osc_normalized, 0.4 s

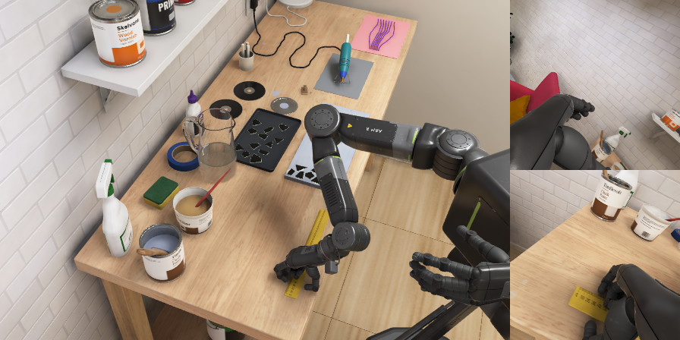R 421 -213 877, 18 19 -96, 71 -70 0, 28, tips 16 17 107, 16 77 108, 6 44 74, -10 40 66, -21 39 60. L 332 74 1369, 26 -94 -21, -96 -24 -11, 96, tips 15 12 123, 21 -106 124, 4 -106 125, -13 -107 122, -28 -104 102. Camera 815 420 2055, -28 -64 -71, -92 39 1

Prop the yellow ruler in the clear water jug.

[0.001, 0.002, -0.002, 0.000, 0.000, 0.000, 0.62, 0.004, 0.027, -0.001, 0.005, -0.043, -0.002, 0.000, 0.000, 0.000, 0.000, 0.000, 0.000, 0.000, 0.000, 0.000, 0.000, 0.000, 0.000, 0.000, 0.000, 0.000, -1.00, 0.000, 0.000, 0.000, 0.000, 0.000, 0.000, 0.000, 0.000, 0.000, 0.000, 0.000, 0.000, 0.000, 0.000, 0.000]
